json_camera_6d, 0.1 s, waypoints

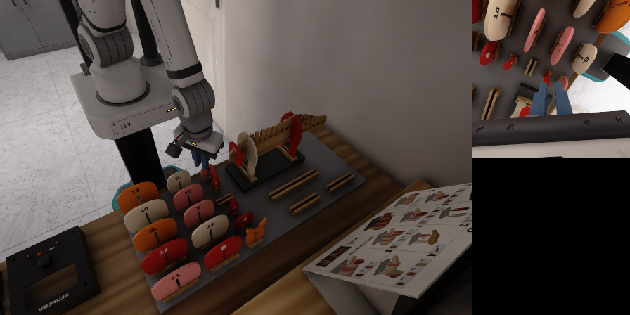R -93 15 712, -3 61 79, -91 -34 23, 12. Base. Camera 1495, 3 -67 -74
{"arm": {"position": [-0.093, 0.015, 0.712], "rotation": [-0.412, 0.713, -0.567, -0.910, -0.345, 0.229], "gripper": 0.012}, "base": [0.000, 0.000, 0.000]}

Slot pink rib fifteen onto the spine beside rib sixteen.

{"arm": {"position": [-0.124, 0.043, 0.713], "rotation": [-0.663, 0.563, -0.493, -0.748, -0.521, 0.410], "gripper": 0.012}, "base": [-0.001, 0.000, 0.001]}
